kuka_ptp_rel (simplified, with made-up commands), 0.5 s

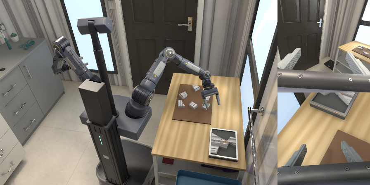R joints 4 61 -70 81 3 49 -86, 321 -629 857, -47 -44 -77, -67 74 -1, 84. L joints 98 9 15 117 62 99 34, 275 414 1074, 83 -56 -7, -56 -83 3, 110. Torso joints 499. Base. Camera -982 -775 2060, 67 38 -64, 42 -90 -10

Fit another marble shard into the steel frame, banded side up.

R: PTP_REL {A1 -9.47, A2 4.24, A3 2.72, A4 -3.87, A5 -3.41, A6 -2.27, A7 -2.29}
L: PTP_REL {A1 0.04, A2 -0.14, A3 -0.02, A4 -0.01, A5 0.02, A6 0.14, A7 0.09}
